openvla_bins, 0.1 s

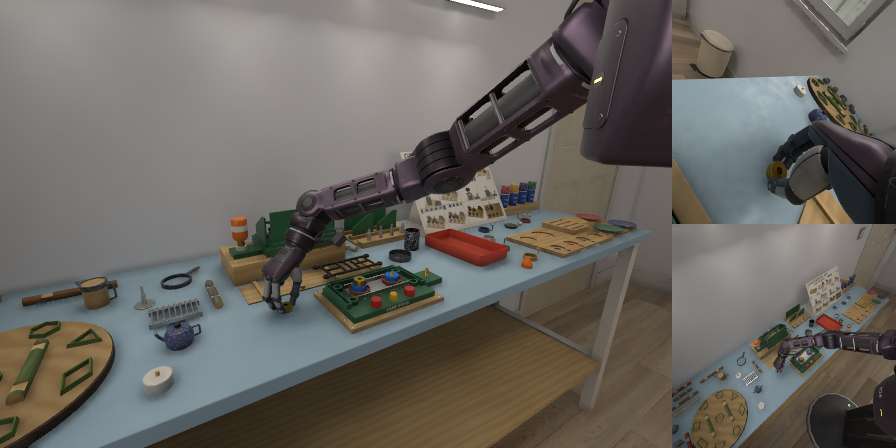R -101 160 647, 1 96 29, -71 21 -67, 16, tips 12 23 104, 20 52 106, 5 52 105, -8 36 47, -18 35 42. Base. Camera 355, -1 -96 -29

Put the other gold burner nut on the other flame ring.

128 121 126 128 128 128 4 128 128 128 128 128 128 128 128 128 128 128 128 128 128 128 128 128 128
